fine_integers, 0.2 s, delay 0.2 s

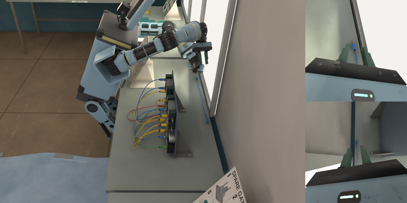R 584 -147 360, 12 -62 -77, -98 -18 0, 26. L 621 203 84, 24 60 -76, 93 -38 0, 37. Base. Camera 242 -1672 1218, 2 80 -61, 100 -1 1
58352,-14671,36031,20098,-16700,7179,2607,62112,20301,8433,-21850,-14711,-8012,3708,0,0,0

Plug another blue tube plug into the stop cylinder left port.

58313,-14675,36085,20098,-16708,7181,2607,62312,20757,6708,-21915,-14647,-8034,3708,-12,-10,0
